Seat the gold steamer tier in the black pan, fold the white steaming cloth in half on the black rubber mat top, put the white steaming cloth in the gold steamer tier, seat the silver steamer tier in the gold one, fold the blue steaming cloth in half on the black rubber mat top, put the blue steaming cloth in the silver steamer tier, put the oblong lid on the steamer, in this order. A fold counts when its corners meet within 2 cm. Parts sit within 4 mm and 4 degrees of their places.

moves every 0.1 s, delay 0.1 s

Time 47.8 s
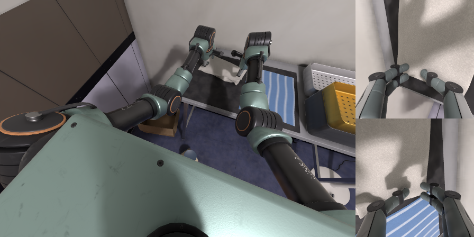C564 R589620387526588539548453574022t500481645i512519647m488519647e556583285 L545620409532582548455558432023t500520645i512481647m488481647e483589312

Rt500498500
hold
hold
Rt500498501
hold
hold
Rt500497501 L498501498
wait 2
Lt500501501
hold
R499501499 L500501501
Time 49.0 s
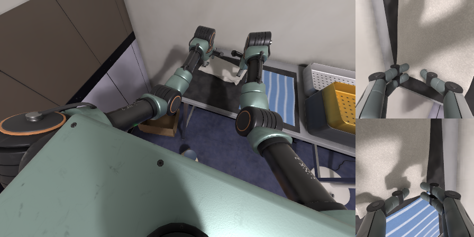C564 R589620387526588539548453574022t500480645i512519647m488519647e556583285 L545620409532582548455558432022t500520645i512481647m488481647e483589312

R501501501t500497501 L502501504
R502501503 L503502506
R502502503t500498501 L503502506
R502502502 L502501505
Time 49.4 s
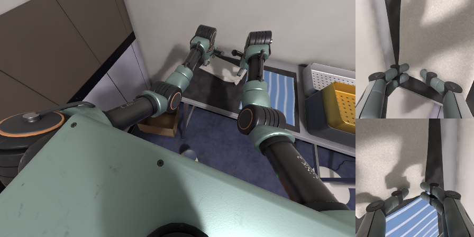C564 R590620389526588539548453574023t500479645i512519647m488519647e558580287 L547620412532582548455558432022t500519646i512481647m488481647e484584315

R502502502 L502500504
R502502502 L502499505t500502501
R501502501 L500499502
R500502499t500499501 L498499498t500502500
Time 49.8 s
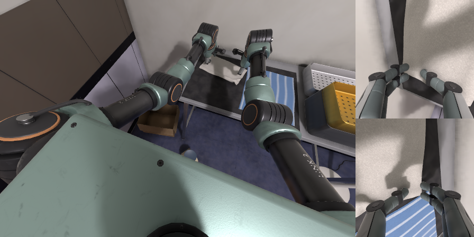C564 R591620391526588539548453574023t500479646i512519647m488519647e559576288 L549620415532582548455558431022t500520646i512481647m488481647e485577319

R499501497
R499498496 L496496494
R498495495500500500500 L495491494
R496489493499500500500 L494486491499500501500
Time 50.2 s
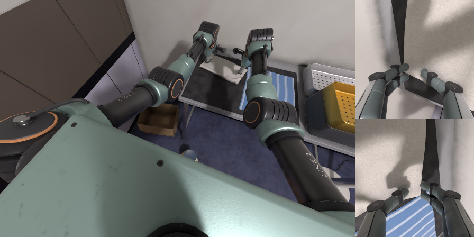C564 R591620391526588539548453574024t500478646i512519647m488519647e560575288 L549619416532582548455558431024t500521646i512481647m488481647e485576319

R493485489498500501500t500501500 L491483488497500502500t500499500
R488488482494500504500t500501499 L487484483494501505500
R483494475490501507500 L483487478490501507500
R481496471488501508500t500501499 L482488476488501508500
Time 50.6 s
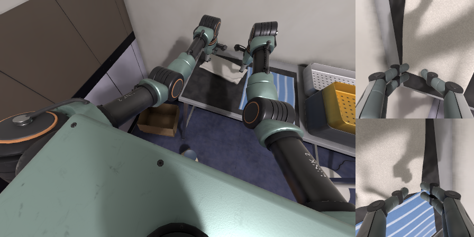C564 R588615386522592533551461576023t500479646i512519647m488519647e559575288 L546616411526588539451548427023t500521646i512481647m488481647e485574319

R480498468487500508500 L481488475488501508500
R479498468487500509500 L481488474488501509500
R480498470488501508500 L481490475488501508500
R484498476490501506500 L484490478491500506500
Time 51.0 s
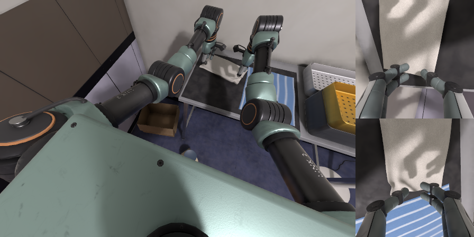C564 R580614373510598515556482581023t500480645i512519647m488519647e557577287 L539615401513597519444523420023t500521646i512481647m488481647e485568321

R488500483492500504500 L487493482494500504500
R493500490 L491494488
R496500495499500501500 L493495492500500500500
hold
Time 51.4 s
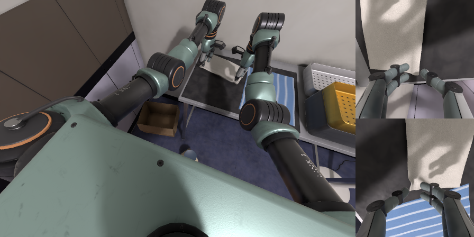C564 R577613368505600506557492582022t500480645i512519647m488519647e557577287 L536614396507599511443513419023t500521646i512481647m488481647e486566321

hold
hold
hold
R499506498499500500500 L495506493501501499500
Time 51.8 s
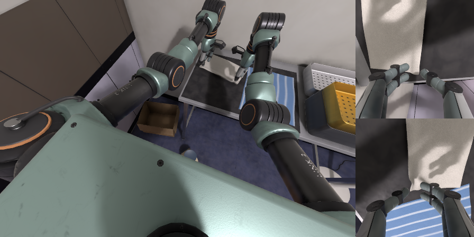C564 R577613368504600506557493582022t500480645i512519647m488519647e557577287 L536613397507599511443513419023t500521646i512481647m488481647e486566322

R499513498498501501500 L495511494502502498500
R499519497497501502500 L495517493502502498500
R499522497497501501500 L495521493502502498500
R499517497 L495516493
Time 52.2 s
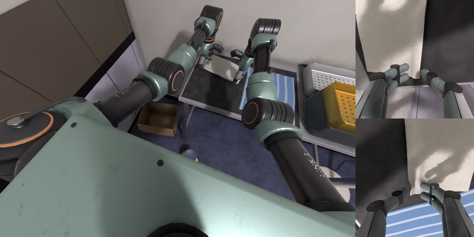C564 R577621368502600501559498581022t500480645i512519647m488519647e559575288 L537620397510599513441516421023t500521646i512481647m488481647e485571320

R498511495500500500500 L495510493
L495505494
R498506496 L495505494500500500500
hold
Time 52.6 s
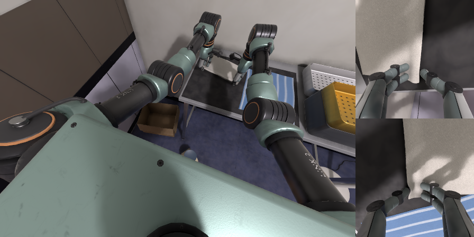C563 R577623369502600502559497581023t500479645i512519646m488520646e560575289 L537622398510599513441517421022t500520645i512481647m488481647e485571321

R498506496
Rt500504500i500497500m500497500 L495505494t500497501i500504500m500505500
Rt500505500i500496500m500496500 L496504496502500498500t500496501i500505500m500506500
R499506497i500495500 L497503497503500497500i500505500m500506500
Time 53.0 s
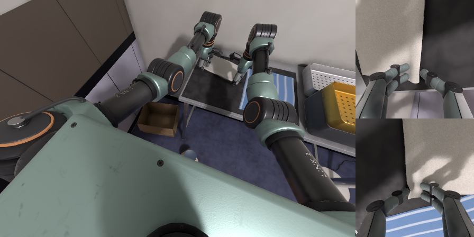C563 R577622369502600502559497581021t500480646i512517646m488519646e560575289 L537622398510598514441517421019t500520646i512483647m488484647e485571321

Rt500506500i500495500m500495500 L498504498503500498500t500494500i500505500m500506500
Ri500495500 L499504499503500498500t500493500i500505500m500506500
R500506497t500507499i500495500m500495500 Lt500494500i500505500m500506500
R500507498t500508499i500495500m500495500 Lt500494500i500506500m500506500
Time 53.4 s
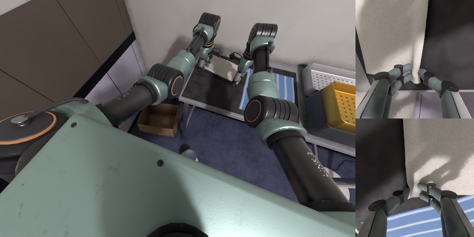C563 R577622369501600501559498581016t500481647i512512647m488515647e560574290 L537622399513598517442521422008t500514646i512488647m488490647e485574320

Ri500495500m500495500 L498504497t500494499i500506499m500507499
Rt500507499i500495500m500495500 Lt500493499i500507499m500507499
Rt500507499i500495500m500495500 L497504496t500493499i500507499m500506499
Rt500507499i500494500m500495500 Lt500498499i500508499m500505500
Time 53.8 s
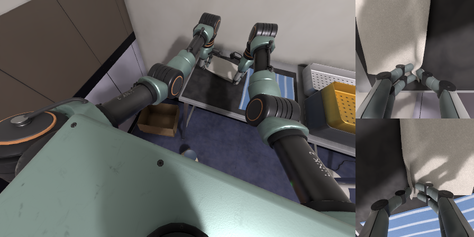C563 R578622370502600502559497581006t500487646i512508647m488511647e561573290 L538622399513598517442521422001t500511646i512490648m488496647e485574320

Rt500506499i500494500m500495500 L496505496t500497499i500504498m500502499
R497508494t500507500i500499500m500495500 Lt500487494i500512494m500510495
Rt500502499m500494500 L496505495t500476488i500519490m500517491
Rm500494500 L496505495t500469482i500525487m500522487
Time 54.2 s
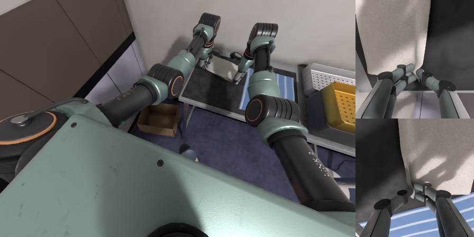C563 R578622370502600502559497580002t500489647i512507648m488508647e560573290 L538622399513598517442522422000t500509645i512496646m488497647e485574320

Rt500504498i500497499m500498499 Li500520489
Rt500515494i500489496m500491496 Li500520489
R498505495t500525487i500482491m500483491 L497500496t500473483
R500499498501500499500t500531482i500477487m500478488 L498495498501500499500
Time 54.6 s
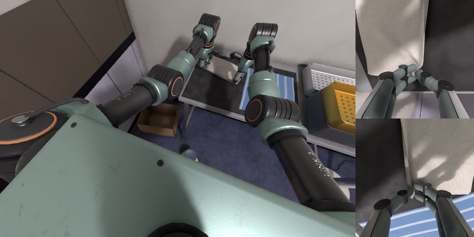C564 R578622370502600502559497581000t500490646i512504646m488507647e561573290 L538622399513598517442522422000t500508645i512496646m488497647e485574320

R503490502504500497500i500479488 L499486499503500498500
R505480505505500496500 L500478500504500497500
R505474506505500496500 L500474500505500496500
R505475505505500496500 L500473501505499496500
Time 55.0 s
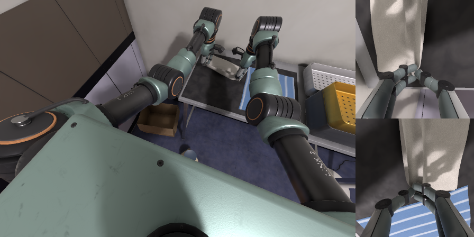C564 R580615374506599508559490580000t500492646i512503646m488505646e560570289 L539615400517596522443527423000t500508645i512496646m488497647e485574319

R503482503505499496500 L501479501
R502488501 L500485501503500498500
R500495498501500499500 L498492498
hold
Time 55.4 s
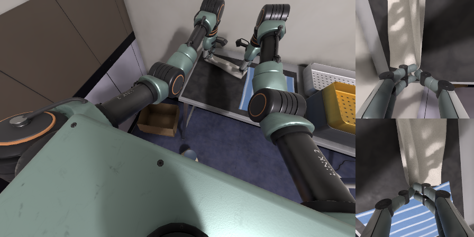C564 R582609376509599513559484579000t500492646i512504646m488504646e560568290 L541609402519595525444531423000t500508645i512496646m488497647e485572319

hold
hold
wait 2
R497501495 L496496497
hold
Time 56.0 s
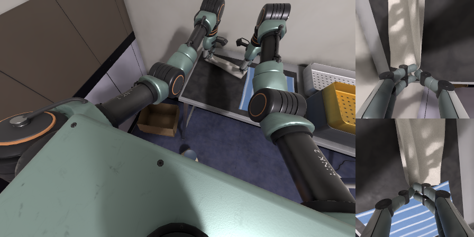C564 R582609376509599513559484579000t500492646i512504646m488504645e560568290 L541609402519595525444531423000t500508645i512496646m488497647e485572319

R498501495
hold
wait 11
L497497497
hold
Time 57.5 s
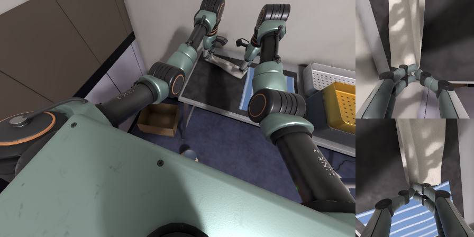C564 R582609376509599513559484579000t500492646i512504646m488503645e560569290 L541608402519595525444531423000t500508645i512496646m488497646e485572320

hold
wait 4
R498499496500499499500
R499495497501498499500 L497492497501499499500
R499489499502496498500 L497485498501497498500
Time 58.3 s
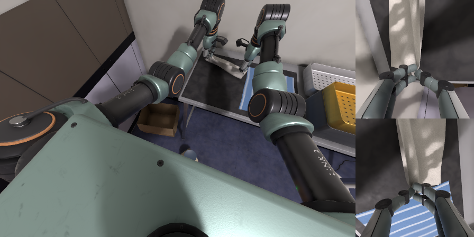C564 R582609376510599513558484580000t500492646i512504646m488503645e560568290 L541608402519595525444531423000t500508645i512496646m488497646e485571320

R501479503504494497500 L498475500501494498500
R503470507506492496500 L498467502501492498500
R504464509506491496500 L498460502502492497500
R504461509507490496500 L497457501503491497500
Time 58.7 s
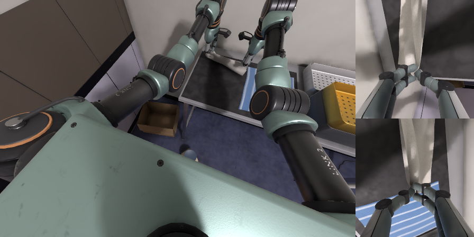C564 R584598380512597521550476583000t500492646i512504646m488503645e561562291 L541598404518595527452532418000t500508645i512496646m488497646e486563322

R504459508508492495500 L497455501504492497500
R504459508508493495500 L498454500506494498500
R503460508508494496500 L497456499507495498500
R502465506507496496500 L497461498507495498500
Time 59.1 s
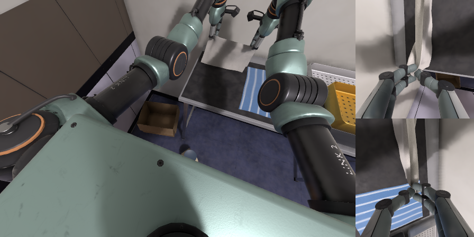C564 R587580386515593533538464585000t500495645i512505646m488497642e562554292 L542579407517593534462538415000t500508645i512496646m488497646e487552323

R501474503506497497500t500523485m500491495 L496470498506497498500
R499484500504498498500t500516489i500488493m500490495 L495481496505498499500
R498493498 L495491495503499499500
hold
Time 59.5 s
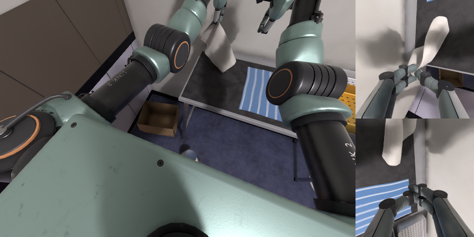C564 R588569390517590541533456583000t500503641i512495642m488496641e563549293 L543569408516590541467544416000t500508645i512497646m488497646e488548323

hold
hold
hold
Rt500512493i500492496m500493497
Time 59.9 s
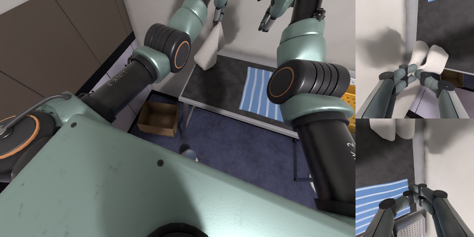C564 R588569390517590541533456583000t500503641i512495642m488496641e563549293 L543569408516590541467543416000t500508645i512497646m488497646e488548322

Rt500506496i500497499m500498500 L495497493
Rt500499500i500502502m500503503
Rt500494502i500507503m500508504
Rt500494502i500507503m500508504
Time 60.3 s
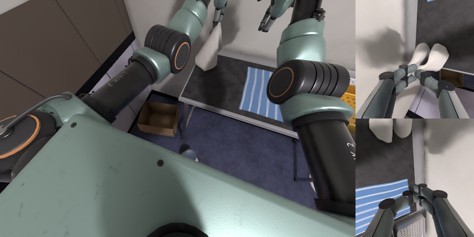C564 R588569390517590541533456583000t500501642i512496643m488497643e563549293 L543569408516590540467543416000t500508645i512497646m488497646e488549322

Ri500507503
hold
Ri500507503 L495494494
R497496495t500494501m500508504e509484499 L495490495e501475498
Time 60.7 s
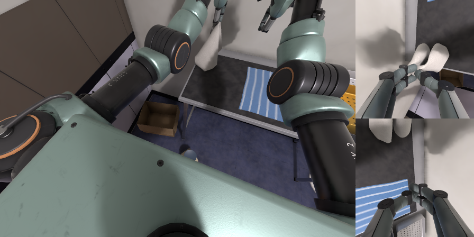C564 R588569390517590541533456583000t500500642i512497644m488498643e563549293 L543569408516590540467543416000t500508645i512497646m488497646e488549322

R497488495i500508503e509476499 L496482495e502468498
R497480495m500509504e509468499 L495475494502500499500e502461498
R497476495t500494502e510463499 L495470494e502456498
R497473495t500493502i500509504m500510504e510460498 L496466495502500498500e501452498
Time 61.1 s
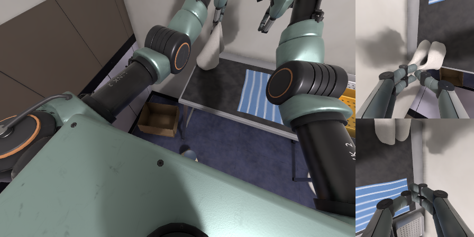C564 R588568390517590541533456583000t500499641i512497643m488497643e563548293 L542568408516590541466543416000t500508645i512497646m488497646e488547322

R498474495e510461498 L496465495e501452498
R498477495i500510504m500511505e510464498 L495470495e502456498
R497482495t500493502e509469498 L495475494e502461498
R497489495t500492502e509476499 L495481494e503469498
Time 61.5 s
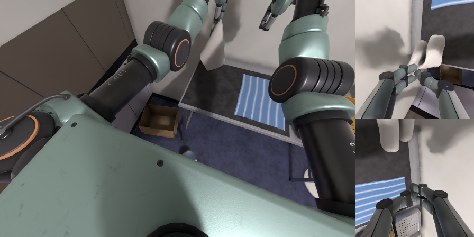C564 R588567390517590541533456583000t500499641i512497643m488497642e563547292 L543567408516590541467544416000t500508645i512497646m488497646e488546322

R497496495e509483499 L495488495503500498500e503476498
Rt500492502
Rt500492502
hold
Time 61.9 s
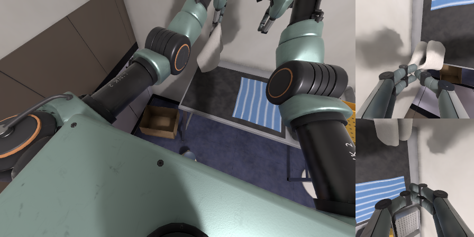C564 R588569390517590541533456583000t500498640i512497643m488497642e562549292 L542569408516590541467544417000t500508645i512497646m488497646e488549322

hold
hold
hold
hold
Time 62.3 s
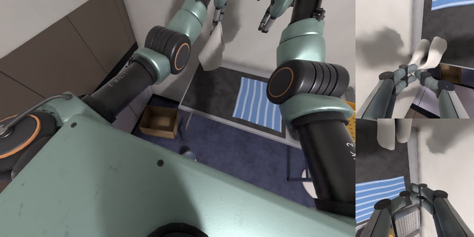C564 R588568390517590541533456583000t500498640i512496643m488497642e562549292 L542568408516590541467544416000t500508645i512497646m488497646e488549322

hold
hold
hold
hold
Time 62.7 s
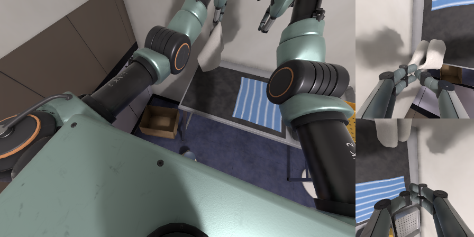C564 R588568390517590541533456583000t500498640i512496643m488497642e562549292 L542568408516590541467544416000t500508645i512497646m488497646e488549322

Ri500511505
hold
hold
hold
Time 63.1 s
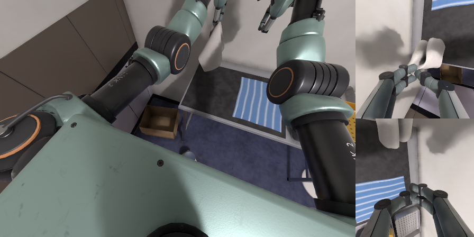C564 R588568390517590541533456583000t500498640i512496643m488497642e562549292 L542568408516590541467544416000t500508645i512497646m488497646e488549322

hold
hold
hold
hold
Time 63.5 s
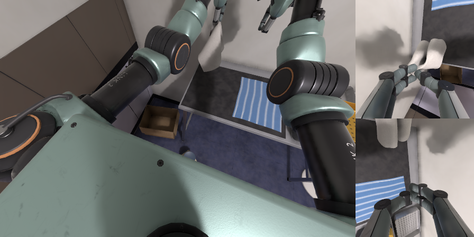C564 R588568390517590541533456583000t500498640i512496643m488497642e562549292 L542568408516590541467544416000t500508645i512497646m488497646e488549322

hold
hold
hold
L496491495
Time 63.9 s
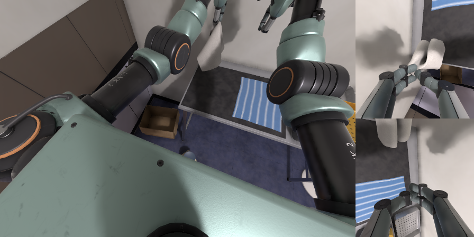C564 R588568390517590541533456583000t500498640i512496643m488497642e562549292 L542568408516590541467544416000t500508645i512497646m488497646e488549322

hold
hold
hold
hold
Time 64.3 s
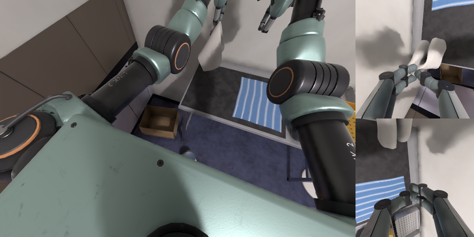C564 R588568390517590541533456583000t500498640i512496643m488497642e562549292 L542568408516590541467544417000t500508645i512497646m488497646e488549322

hold
hold
hold
hold
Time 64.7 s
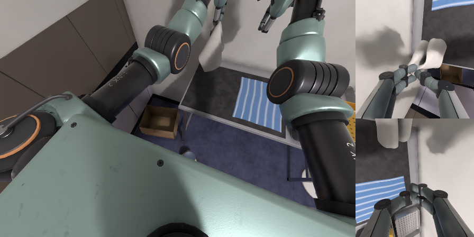C564 R588568390517590541533456583000t500498640i512496643m488497642e562549292 L542568408516590541467544417000t500508645i512497646m488497646e488549322

Rt500493503
hold
hold
R499503493500499501500 L496492493502500498500
R500506491500499503500t500490503i500514505m500515506 L498492490500501497500
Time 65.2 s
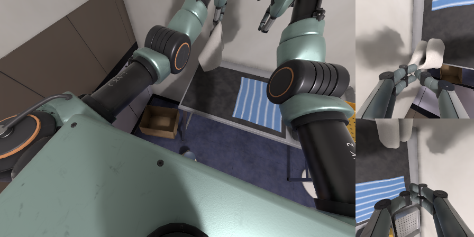C564 R588568390516590541533456583000t500498640i512497643m488497642e563550292 L542568408516590541467544416000t500508645i512497646m488497646e488549322

R503509488500499505500t500483504i500521506m500522507 L502492486498501495500
R506512485500498507500t500477504i500527506m500525506 L504492483497501494500
R508516482500498510500t500476504i500527505m500525506 L507492479496502494500
R510519480500498512500t500488501i500514501m500513501 L510492477494502493500
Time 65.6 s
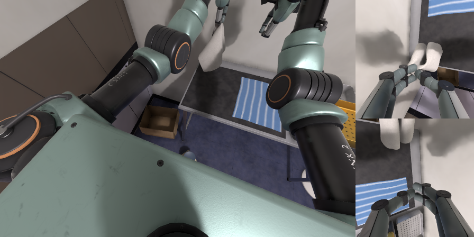C564 R591573385507591541536459584016t500482643i512515648m488515648e568558291 L546568403521592534467539414000t500508645i512497646m488497646e488549322

R512521478500497514500t500497501i500505500m500505500 L511492475492502492500
R512522477500497515500t500501501i500500499 L511492473492502491500
R512522477499497515500t500502501i500498499m500499499 L511493472492503491500
R513523476499497515500t500502501 L511494472492503491500
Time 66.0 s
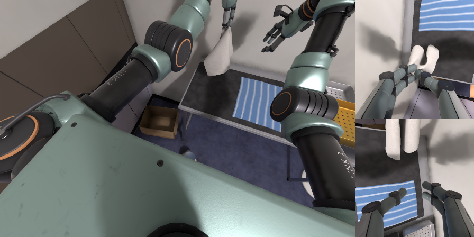C564 R596582377485590541541468585030t500476644i512523648m488523648e578569285 L553569394530594519468529410000t500508645i512497646m488497646e489547322

R513522477500497515500t500502500m500498499 L511492473492502491500
R512522477500498515500t500502500i500499499 L511493472492503491500
R512522477500498515500i500498499 L511493471492503491500
R512522478500497515500m500499500 L511494472492502491500
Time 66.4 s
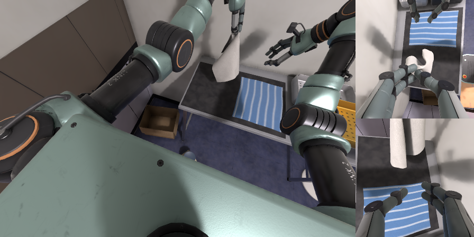C564 R602592367464584540544478587026t500478645i512521647m488521647e589577277 L560569384540592503467517407000t500507645i512497645m488497646e490547321

R512522478499497514500i500499500 L510493473492502491500
R510520479499498513500t500501501m500499500 L509494474493502491500
R508516481500498511500i500499500m500499500 L506494476494502492500
R506511485501499509500 L504493480496502493500
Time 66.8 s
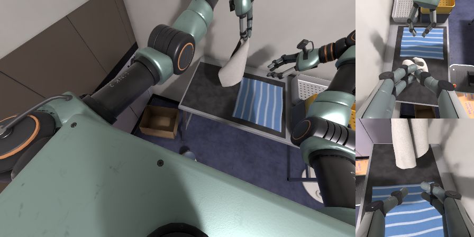C564 R608601359445575537544488589025t500479645i512520647m488520647e597580270 L567570375548587488466506406000t500507645i512497645m488497647e490549320

R503505490501499506500t500501500 L502491486499501495500
R500502492501499503500 L499491489500501496500
L496490491501501496500
R497496497
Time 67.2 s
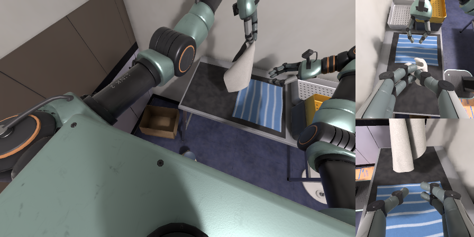C564 R610605355438570536544493590023t500479646i512520647m488520647e599581268 L570569371551584483464503407000t500507645i512497645m488497647e490549320

R497495498502500499500
hold
hold
hold
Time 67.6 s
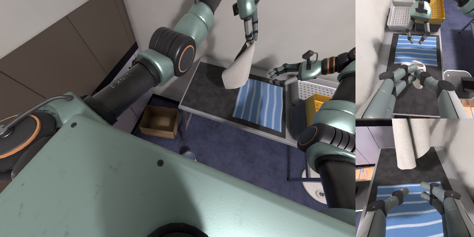C564 R610605355438570536544492590023t500479646i512520647m488520647e599581268 L570569371552584482464503407000t500507645i512497645m488497647e491549320

hold
R496495498
hold
hold
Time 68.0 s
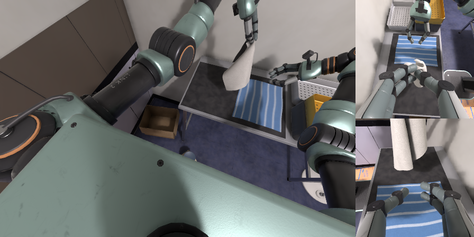C564 R610605355438570536544492590023t500479646i512520647m488520647e599581268 L570569371552584483464503407000t500507645i512497645m488497647e491549320

R497495498
hold
hold
hold
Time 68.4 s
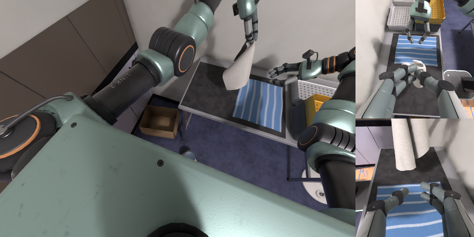C564 R610604356438570536544492590023t500479646i512520647m488520647e599581268 L570569371551584483464503407000t500507645i512497645m488497647e491549320

hold
hold
hold
hold
